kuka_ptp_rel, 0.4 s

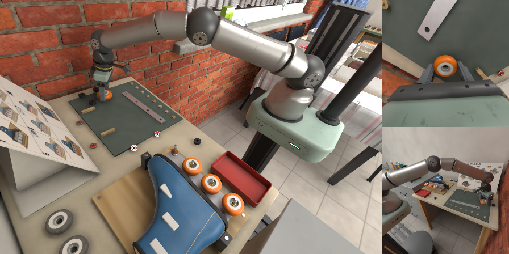R joints 44 71 -25 48 30 58 -25, 485 -588 26, 10 -9 -99, 65 76 0, 59. Torso joints 525. Base. Camera 761 102 526, -59 -43 -69, -69 71 14

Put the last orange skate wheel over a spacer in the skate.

PTP_REL {A1 -0.37, A2 -1.88, A3 -0.16, A4 1.11, A5 -0.37, A6 0.79, A7 0.08}
GRIP(48.6)
